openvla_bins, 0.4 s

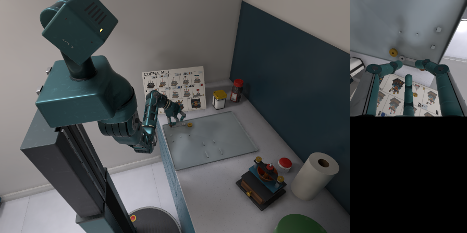R 12 19 1273, 26 53 81, -96 2 29, 33, tips 0 -25 152, 22 13 153, -22 12 153. Base. Camera 991, -4 -73 -68

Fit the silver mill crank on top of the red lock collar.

123 145 139 144 148 135 58 128 128 128 128 128 128 128 128 128 128 128 128
